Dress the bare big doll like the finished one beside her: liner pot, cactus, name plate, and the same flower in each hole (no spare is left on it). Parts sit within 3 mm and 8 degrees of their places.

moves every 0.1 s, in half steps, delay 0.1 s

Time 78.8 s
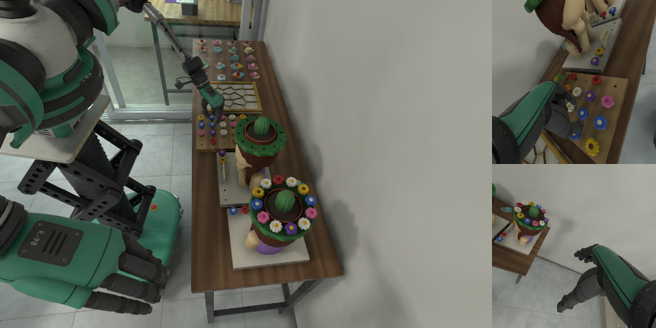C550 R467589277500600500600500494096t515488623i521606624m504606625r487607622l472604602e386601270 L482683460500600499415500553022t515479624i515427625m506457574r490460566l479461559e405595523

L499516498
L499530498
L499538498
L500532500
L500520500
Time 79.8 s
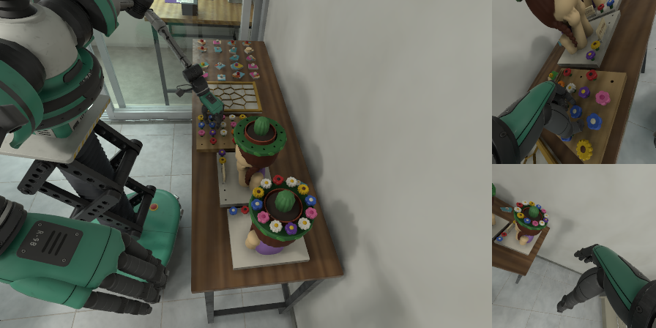C550 R467589277500600500600500494096t515488623i521606624m504606625r487607622l472604602e386601270 L482690460500600499415500553022t515479624i515427625m506457574r490460566l479461559e406600521

L500498500500506500500t500496500i500505500
L500498500500506500500t500495500i500505500
L500498500500506500500t500495500i500505500
L500496500t500497499i500503499
L500480500500502500500t500492498i501508498m500500498r500500498l500500498
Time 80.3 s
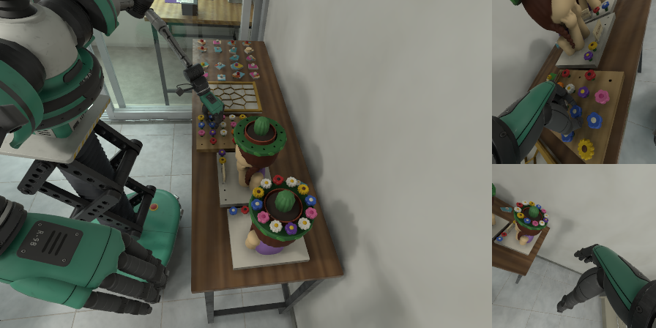C550 R467589277500600500600500494096t515488623i521606624m504606625r487607622l472604602e386601270 L482690460500600499418500557013t515473625i515433626m506457574r490460566l479461559e407599521

L500462500t501487496i502513496m500500497r500500497
L498444495500502500500t501486496i502513496m500500497l501500497
L493436485500504500500i502513496m500500497r500500497
L486434458500504500500m500500497r500500497l501499498
L478440431500506500500m500500497l500500498
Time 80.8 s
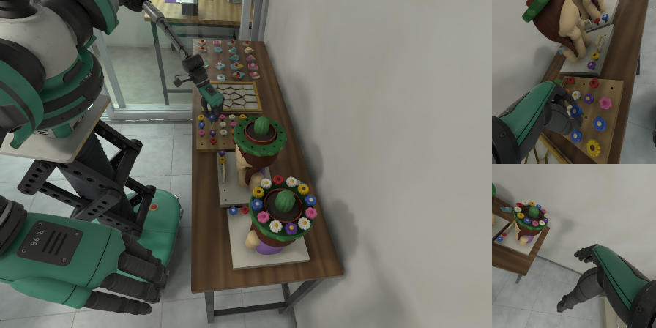C550 R467589277500600500600500494096t515488623i521606624m504606625r487607622l472604602e386601270 L481679458500600499419500558010t515471624i516435625m506456570r490460562l479461556e405594523

L473452409501508502500m500500497r500500497l500500498
L474466398501510502500
L478480392500510500500m500500497r500499497l500499498e547550477
L481486390500508500500
L487492388498508501500
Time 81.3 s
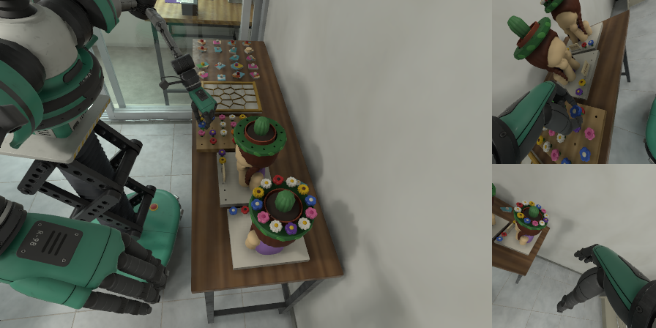C550 R467589277500600500600500494096t515488623i521606624m504606625r487607622l472604602e386601270 L474669434500600500423500564010t515471624i516435625m506456565r490460558l478460553e410600520

L492498385498508501500t502487496m500499498r500499499l500499498
L500502388500508500500
L507504389499508498500
L518510389499508498500r500499499
L526514392500506500500e564548408
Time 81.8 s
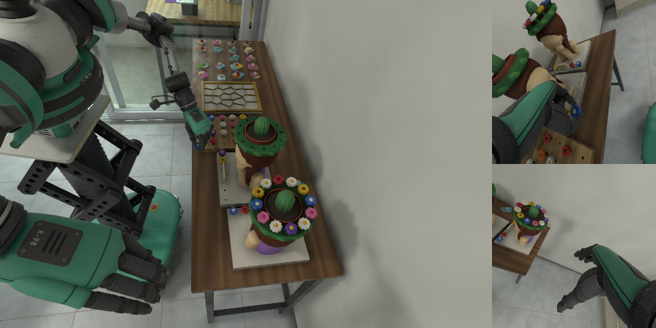C550 R467589277500600500600500494096t515488623i521606624m504606625r487607622l472604602e386601270 L474669405499600499428500569011t515471624i516435625m506455563r490459557l478458551e426618505

L537516396500504500500e560536405
L548520402500504500500e554526406
L561526411499504498500
L570528421499504498500
L577534437
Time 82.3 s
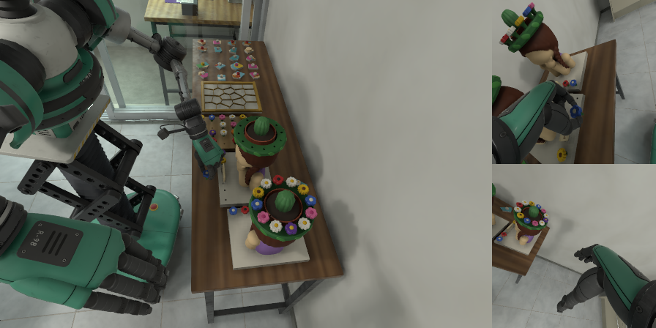C550 R467589277500600500600500494096t515488623i521606624m504606625r487607622l472604602e386601270 L486675380499600500431499572011t515471624i516435625m506455563r490458556l478458551e441627481

L579536451
L562538472
L542532486
L521520497
hold
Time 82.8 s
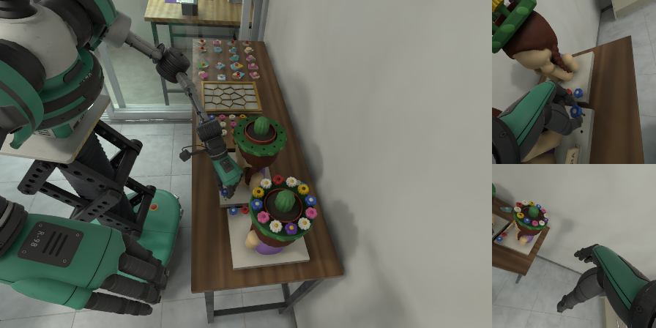C550 R467589277499600500600500494096t515488623i521606624m504606625r487607622l472604602e386601270 L501683370499600500431499573011t515471624i516435625m506455563r490458556l478458551e447628464

hold
hold
Lt503487497r499499499
L501504502
L499508503
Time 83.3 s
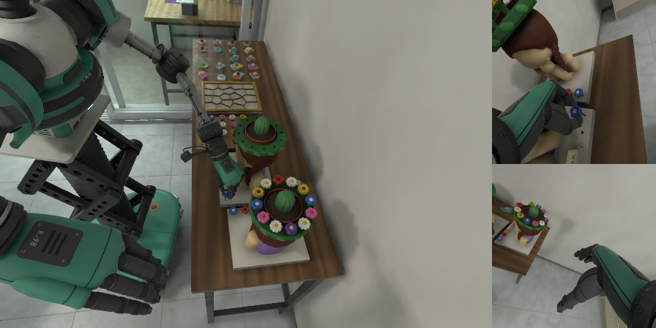C550 R467589277500600500600500494096t515488623i521606624m504606625r487607622l472604602e386601270 L501683370499600499431500573011t516471624i516435625m506455563r490457556l478458551e447628464

L499512503
L501510502
L500510500
L500510500
L500510500
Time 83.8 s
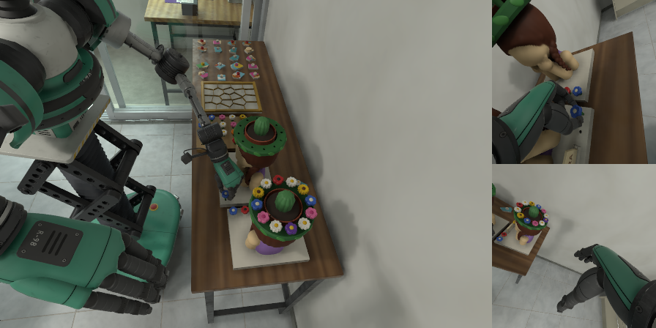C550 R467589277500600500600500494096t515488623i521606624m504606625r487607622l472604602e386601270 L501686370499600499431500573011t516471624i516435625m506455563r489457556l478458551e446629464

L500510500
L500500500
hold
hold
L500500500
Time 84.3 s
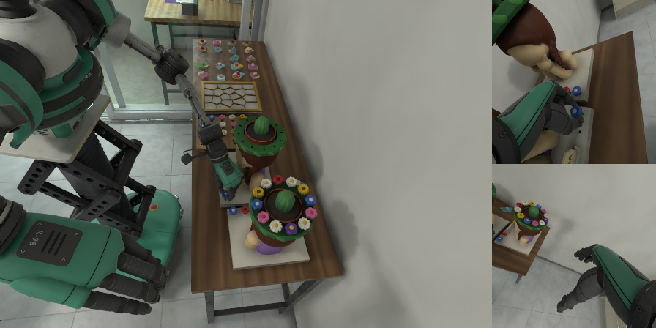C550 R467589277500600500600500494096t515488623i521606624m504606625r487607622l472604602e386601270 L501687370499600499431500573011t517472624i516435625m506455563r489457556l478458551e446629463

hold
Lt500486496
hold
L498504501500502500500
L498508501
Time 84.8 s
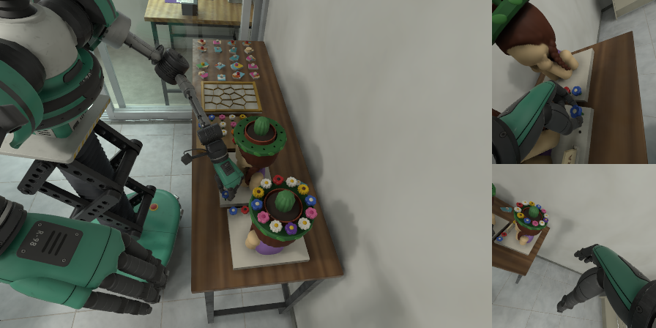C550 R467589277500600500600500494096t515488623i521606624m504606625r487607622l472604602e386601270 L501687370499600499431500573011t515471624i516435625m506455563r489457556l478458551e446630463

L498510501
L498510501
L498512501
L500512500
hold
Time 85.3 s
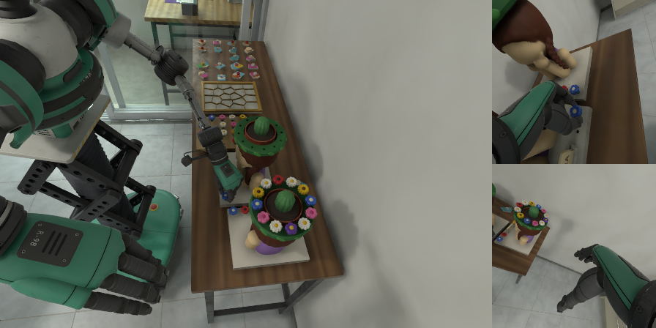C550 R467589277500600500600500494096t515488623i521606624m504606625r487607622l472604602e386601270 L501689370499600499432500573011t515471624i516435625m506455563r489457556l478458551e445630463

hold
L498498501
Lt503486497
Lt502492498i501508498
L500498500500498500500t500499500i500502500
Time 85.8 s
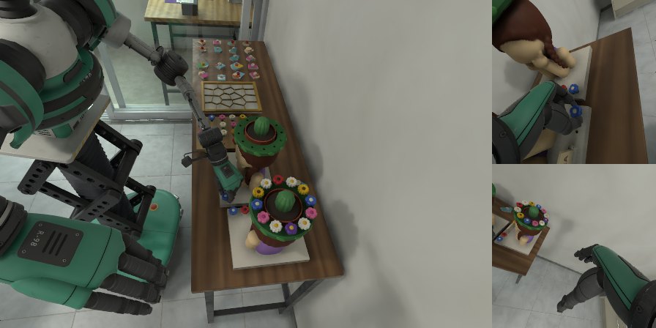C550 R467589277500600500600500494096t515488623i521606624m504606625r487607622l472604602e386601270 L501690370499600499432500573011t515471624i516435625m506455563r489457556l478458551e445630463

L500498500500496500500t499501500i500499500
L500500500500494500500t499502500i500499500
L497492499t500502500i500498500
L497472499499498498500t500502500i500498500
L488448503499498498500t500503500i500497500
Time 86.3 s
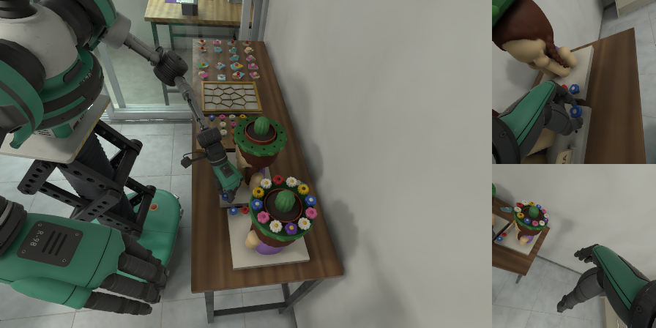C550 R467589277500600500600500494096t515488623i521606624m504606625r487607622l472604602e386601270 L501689370499600499430500571015t515474624i515432625m506455563r489457556l478458551e445631463

L463434510501498497500t500504500m500501505r500502504l501501504
L441434524505496498500i500498500m500502507r500501504l500501503
L429444547506494495500m500501507r501502507l501502506
L433460570508494494500i500499500m500500506l500500503e477490576
L444474591508494494500m500499504r500500503l500500503
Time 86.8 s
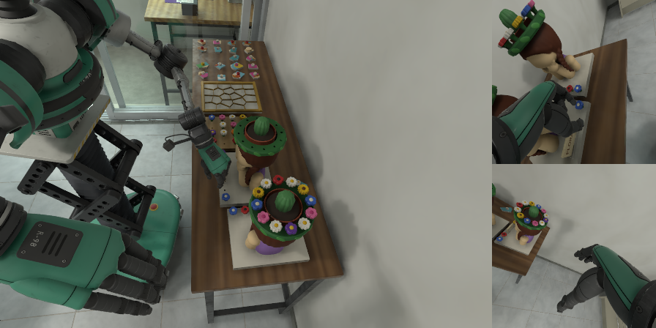C550 R467589277500600500600500494096t515488623i521606624m504606625r487607622l472604602e386601270 L489674377504600502427501568020t515478624i515429625m506457570r490459562l478460556e443630472

L458484602510492493500m500500502r500500502l500500502
L472492609512490492500m500500502r500500502
L482498611514490492500m500500501r500500502
L493504611516488491500l501500501
L499510610516488491500r500500501e457462570
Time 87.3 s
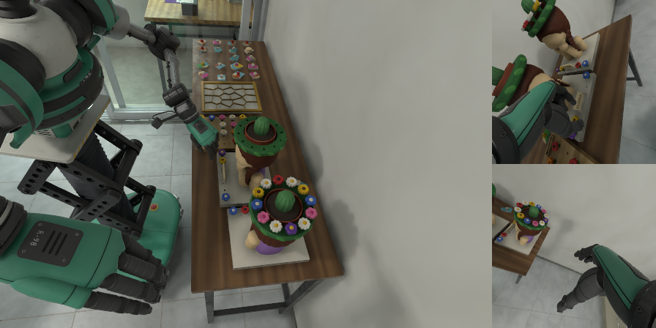C550 R467589277500600500600500494096t515488623i521606624m504606625r487607622l472604602e386601270 L481671404511599511422501563020t515478624i515428625m506457574r490459565l478460558e433625494

L505516609516488491500e456460563
L509524608516490491500l500501501e457462556
L511534598514490492500
L512540580510492493500
L508542551506494495500
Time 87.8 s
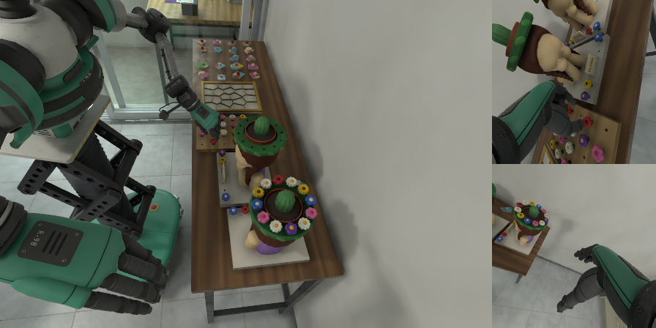C550 R467589277499600500600500494096t515488623i521606624m504606625r487607622l472604602e386601270 L483677431517595525416501555020t515478624i515428625m506457574r490460566l479461560e422616509

L505536526505496498500
L501520508
L500506500
hold
hold
L500514500
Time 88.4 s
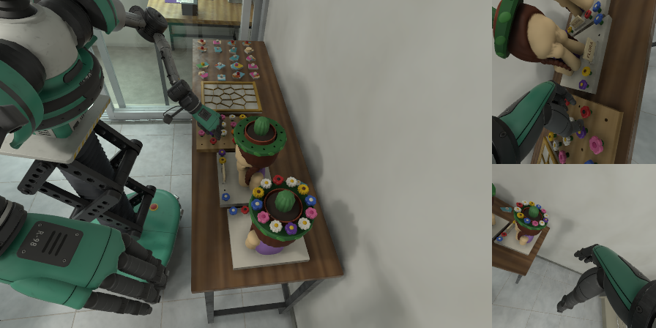C550 R467589277500600500600500494096t515488623i521606624m504606625r487607622l472604602e386601270 L484683436518594528415501553020t515478624i515428625m506457574r490460566l479461560e419616510

L502530499
L500538500
L500534500
L499520498
L499508498
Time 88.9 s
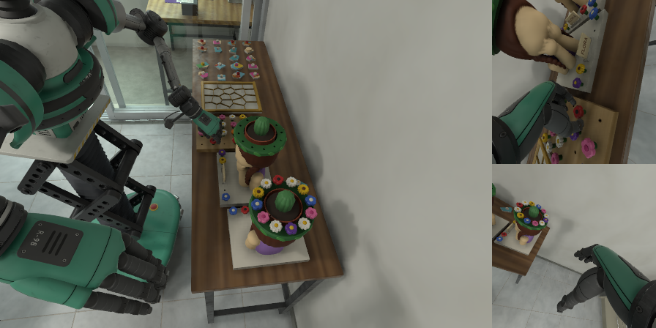C550 R467589277500600500600500494096t515488623i521606624m504606625r487607622l472604602e386601270 L484689436518594528415500553020t515478624i515428625m506457574r490460566l478461560e419619509

L500500500
hold
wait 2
L500500500500498500500t501495500i500504500
L500500500500496500500
L500498500500494500500t500495500i499504500
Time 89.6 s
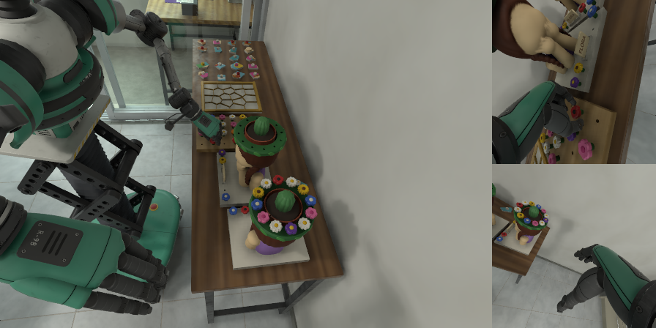C550 R467589277500600500600500494096t515488623i521606624m504606625r487607622l472604602e386601270 L484690436518594528415501552017t515476624i515430625m506457574r490460566l478461560e419619509

L500498500t500496500i500504500
L500500500500496500500t500497500i500505500
L500498500500496500500t500498499i500503499
L500482500500496500500t501492498i501508498m500500498r500500498l500499498
L499462498t501487496i502512496m500500497r500500497l501500497
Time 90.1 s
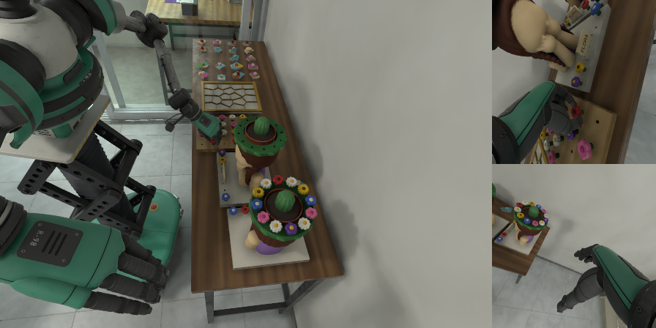C550 R467589277500600500600500494096t515488623i521606624m504606625r487607622l472604602e386601270 L484690436516594529413500548012t515472624i515434625m506457574r490460566l478461560e419620508

L500446496t501486496i502513496m500500497l501499497
L499438487m500500497r500500497l501499497
L496436462m500500497r500500497e526496489
L495440434502502499500m500500497r500500497l500500498e542514466
L495452410m500500497r500500497l500500498e552532444
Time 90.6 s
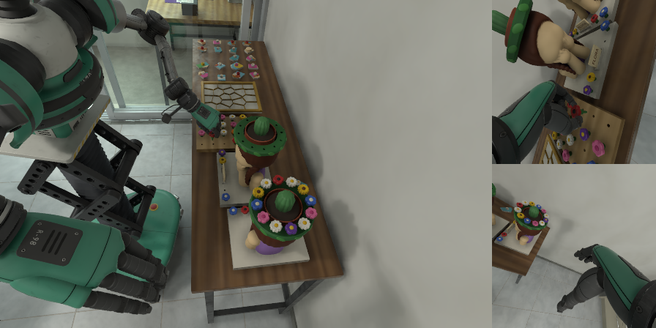C550 R467589277500600500600500494096t515488623i521606624m504606625r487607622l472604602e386601270 L484676431517594529412501548010t515471624i515434625m507457569r490460561l479460555e421618508

L495468397500502500500e557544426
L500480393500502500500m500500497r500499497l500499498
L506490392500504500500
L515496392
L522506394500504500500m500499498r499499499l500499498
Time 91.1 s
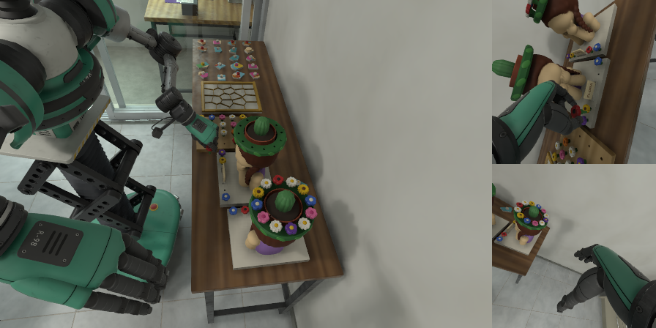C550 R467589277499600500600500494096t515488623i521606624m504606625r487607622l472604602e386601270 L484669405517594529414501550010t515471624i515434625m507457565r490459557l479459552e435628489

L535518401e536514405
L547526409e531506412
L556540429499502498500m500499499r500499499
L558552452
L545552478
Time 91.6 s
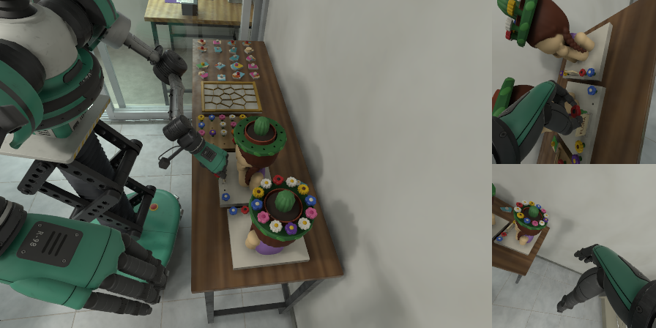C550 R467589277500600500600500494096t515488623i521606624m504606625r487607622l472604602e386601270 L495676382518594529415500552011t515471624i515434625m507455563r490458556l478458551e444631465

L527544492497502499500
L512526501
hold
hold
L498500501
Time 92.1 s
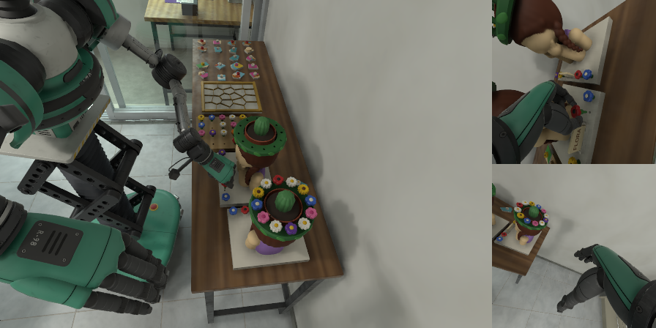C550 R467589277500600500600500494096t515488623i521606624m504606625r487607622l472604602e386601270 L500683380518594528415501553011t515471624i515434625m507455563r490457556l478458551e444633460

hold
hold
L501502502
L500506500
L500510500
L500510500
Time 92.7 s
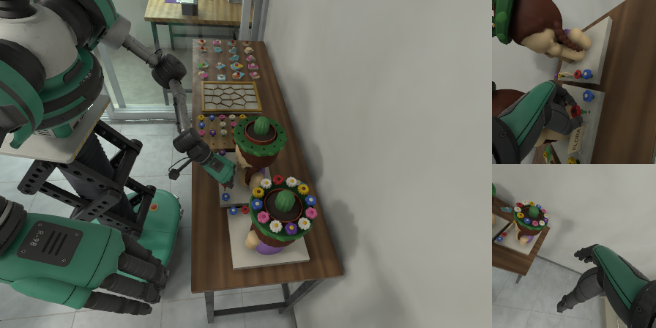C550 R467589277500600500600500494096t515488623i521606624m504606625r487607622l472604602e386601270 L500684380518594528415501553011t515471624i515434625m507455563r490457556l478458551e443633461

L500510500
L498510501
L498510501
L500510500
L500510500
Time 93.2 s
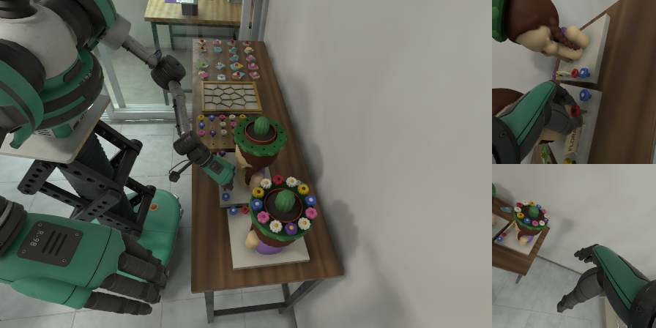C550 R467589277500600500600500494096t515488623i521606624m504606625r487607622l472604602e386601270 L499687380518594528415501553011t515471624i515434625m507455563r490457556l478458551e443634460

L500510500
L500512500
L500510500
L498508501
hold
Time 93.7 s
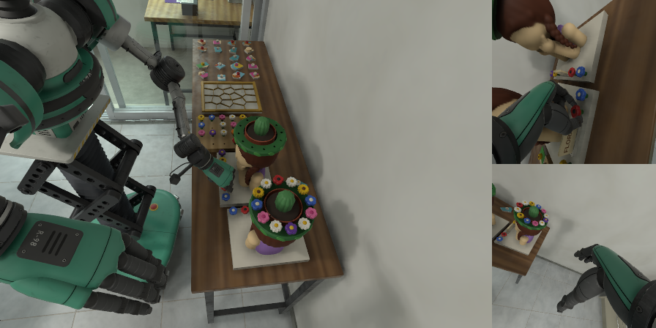C550 R467589277500600500600500494096t515488623i521606624m504606625r487607622l472604602e386601270 L500690380518594528415501553011t515471624i515434625m507455563r490457556l478458551e442634460

hold
hold
L500500500500502500500t500494499i501507499
L500500500500504500500t499500500i500501500
L500498500500504500500t500501500i500499500
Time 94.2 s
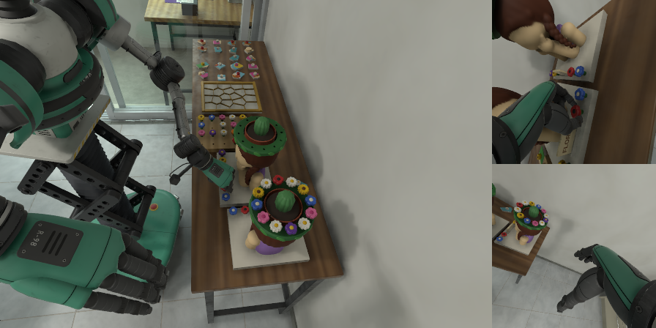C550 R467589277500600500600500494096t515488623i521606624m504606625r487607622l472604602e386601270 L499690380518594528415501553011t515471624i515434625m507455563r490457556l478458551e442635460

L500496500500504500500t500501500i500498500
L498482501500504500500t500502500i500498500
L494466505t500503500i500498500e509488516
L474454520500502500500t500504500i500497500m500500501
L454452538500504500500t500504500m500501505r500502503l500501501
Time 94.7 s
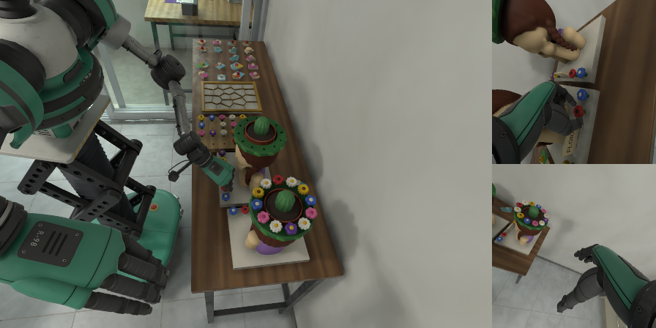C550 R467589277500600500600500494096t515488623i521606624m504606625r487607622l472604602e386601270 L499687380519594527417501556016t515474624i515431625m507455563r490457556l478458551e443633462

L441454559500508500500i500498500m500501506r500502506l501502505
L440458577501508502500t500502500m500500506r500501505l500502504
L449466593501508502500m500500506r500500503l501501506
L460474601501508502500m500501505r500500502e463462609
L478484608501510502500m499500502r500500502l501500504
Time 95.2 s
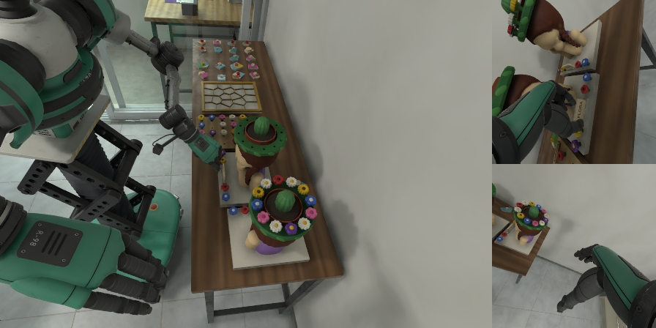C550 R467589277500600500600500494096t515488623i521606624m504606625r487607622l472604602e386601270 L486676396521594526421501561021t515478624i515428625m507456570r490459561l478460556e438630482

L495490612501510502500m499500502r500500502l500500502
L511496613501508502500r500500502
L523500610500508500500r500500502
L537506606500508500500
L544510603500508500500
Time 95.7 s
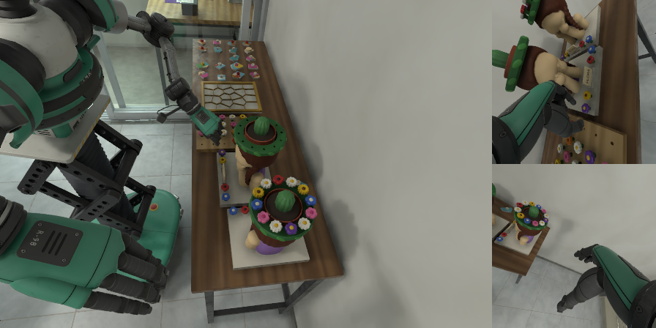C550 R467589277500600500600500494096t515488623i521606624m504606625r487607622l472604602e386601270 L486674423523594524426501567021t515478624i515428625m506456574r490459565l479461559e425616507

L552512597500506500500
L560514594500506500500
L564518590500506500500
L569520585500504500500
L570522578500504500500
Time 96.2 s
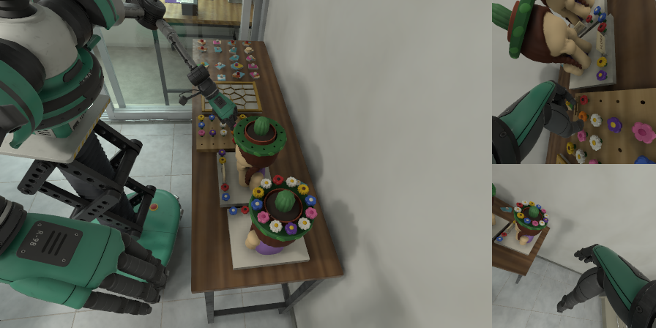C550 R467589277500600500600500494096t515488623i521606624m504606625r487607622l472604602e386601270 L499677448524594523430501572021t515478624i515428625m506456574r490459565l479461559e418606515

L566522569e519492494
L554520552
L538516536
L518512516
hold
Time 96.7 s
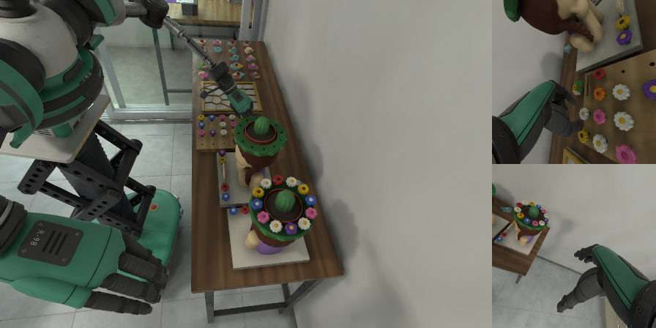C550 R467589277500600500600500494096t515488623i521606624m504606625r487607622l472604602e386601270 L514683463524594522432501573021t515478624i515428625m506456574r490459565l479461559e422605514

hold
hold
L498514501
L500528500
L500536500
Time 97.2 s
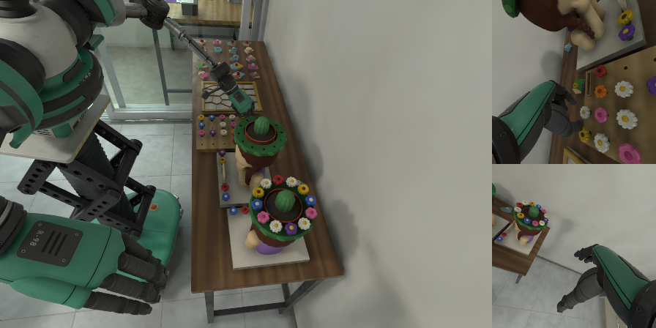C550 R467589277500600500600500494096t515488623i521606624m504606625r487607622l472604602e386601270 L515684464525594522431501573021t515478624i515428625m506456574r490459565l479461559e423605514

L500532500
L498520501
L499508498
hold
hold
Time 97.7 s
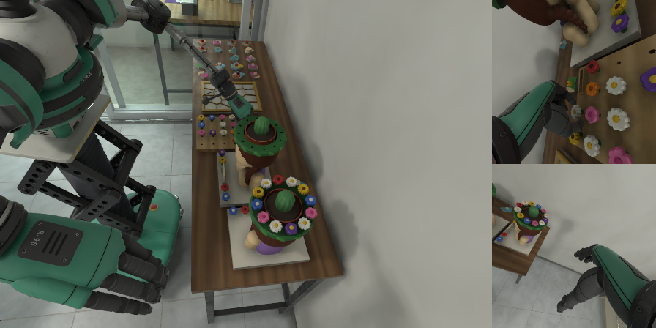C550 R467589277500600500600500494096t515488623i521606624m504606625r487607622l472604602e386601270 L515690464525594522431501573021t515478624i515428625m506456574r490459565l479461559e424608512

L498500501500502500500t500498500i500503500
L498500501500504500500t500496500i500505500
L501498502500506500500
L501498502500506500500t500496500i500505500
L501498502500506500500t500497500i500505500
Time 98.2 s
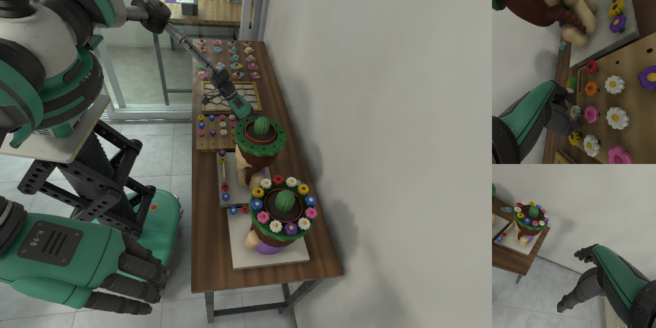C550 R467589277500600500600500494096t515488623i521606624m504606625r487607622l472604602e386601270 L515690464525594522433501574016t515475624i515432625m506456574r490459565l479461559e424608512

L498496501t500497500
L498480501500502500500t500499500i500503499
L500462500t501493499i501508498m500500498r500500499l500500499
L502442499500502500500t501488497i502513496m500500497r500500497l500500497
L502430495500504500500t501486496i502513496l501500497
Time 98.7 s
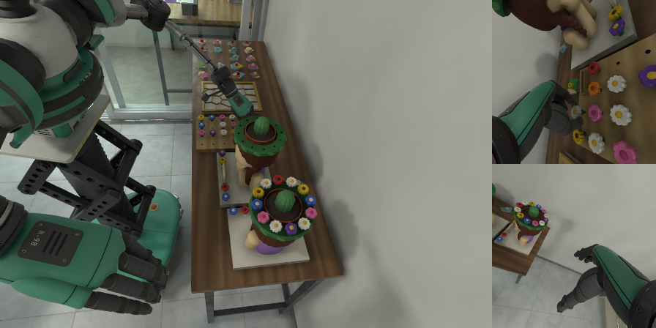C550 R467589277500600500600500494096t515488623i521606624m504606625r487607622l472604602e386601270 L515687464526594521435501576013t515473624i515435625m506456574r490459565l479461559e423606513

L507414486500506500500t501485496i502514496m500500497r500500497
L515402474500508500500m500500497r500500497l501499498
L521398464500512500500m500500497l500500498
L523400454500514500500m500500497r500500497l500500498
L526404447500516500500m500500497l500500498
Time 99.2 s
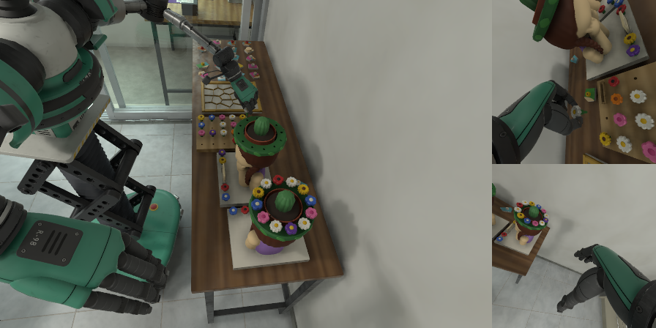C550 R467589277500600500600500494096t515488623i521606624m504606625r487607622l472604602e386601270 L518665460528594519440501580011t515472624i516436625m506456569r490459561l479460555e423599515

L527408442501516502500m500500497r500499497l500499498e541484479
L529412437500516500500e548482474
L531416431500518500500m500500497l500499498
L531422427500520500500m500499498r499499499
L531426423500520500500
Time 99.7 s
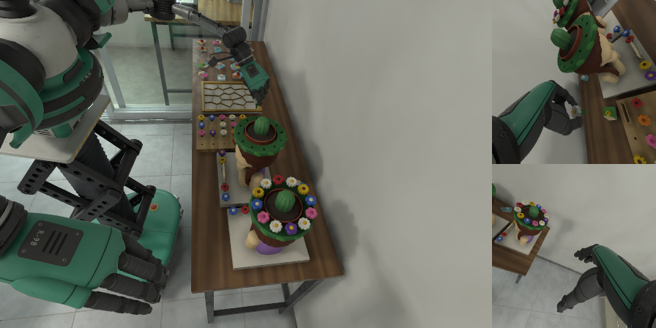C550 R467589277499600500600500494096t515488623i521606624m504606625r487607622l472604602e386601270 L524642444530594515453501588011t515472624i516436625m506456564r490459557l478459552e434596509

L530432416500520500500
L533436413500520500500r500499499l500499499
L533446406500518500500
L531454403499518498500
L529466399499518498500e552482420
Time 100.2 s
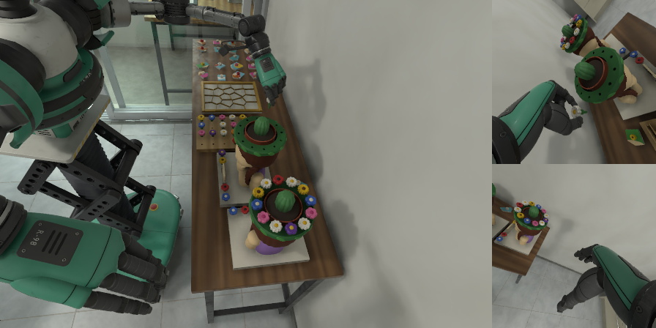C550 R467589277500600500600500494096t515488623i521606624m504606625r487607622l472604602e386601270 L533625422532594510469500595012t515472624i516436625m506455563r490457556l478458551e449593494

L529480397499518498500e546484416
L526502401499516498500e539492415
L519522410500512500500
L512534438500508500500
L505536467499506498500
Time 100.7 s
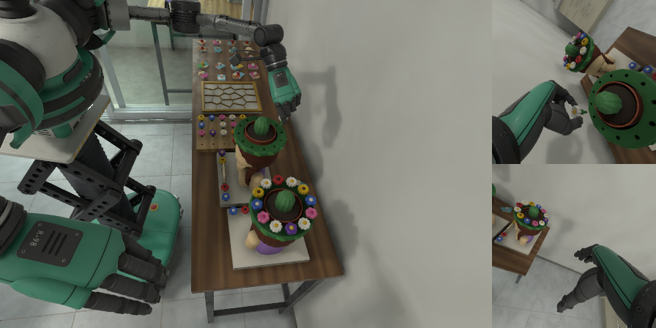C550 R467589277500600500600500494096t515488623i521606624m504606625r487607622l472604602e386601270 L539622397533594505484500599012t515472624i516436625m506455563r490457556l478458551e460590473

L502524490
hold
hold
hold
L500500500
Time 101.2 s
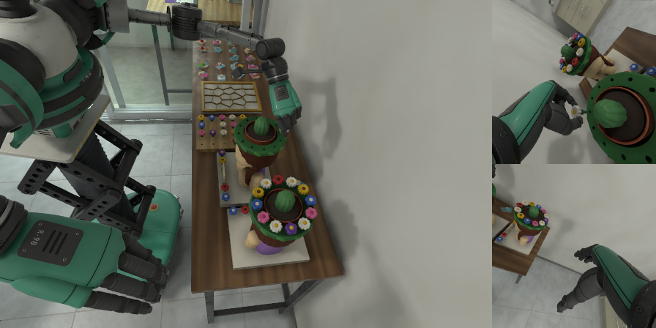C550 R467589277500600500600500494096t515488623i521606624m504606625r487607622l472604602e386601270 L540627393534594504486501599012t515472624i516436625m506455563r490457556l478458551e461593469

L500504500
L498508501
L498510501
L498510501
L498510501
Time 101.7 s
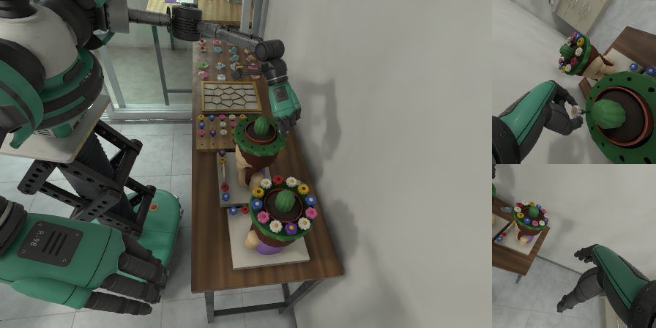C550 R467589277500600500600500494096t515488623i521606624m504606625r487607622l472604602e386601270 L540628392534594504486501599012t515472624i516436625m506455563r490457556l478458551e461593469

L500510500
L500510500
L500510500
L498510501
L500510500
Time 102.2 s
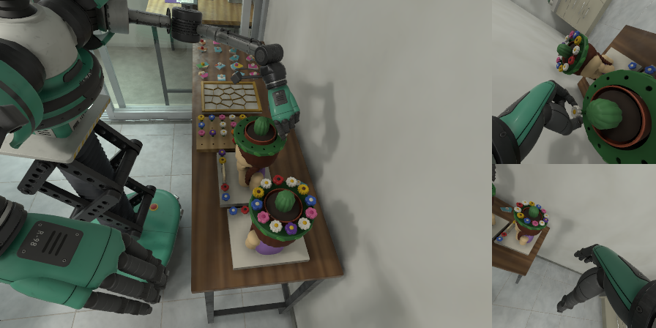C550 R467589277500600500600500494096t515488623i521606624m504606625r487607622l472604602e386601270 L540631392534594504486501599012t515472624i516436625m506455563r490457556l478458551e461595469

L500510500
L500510500
hold
hold
hold
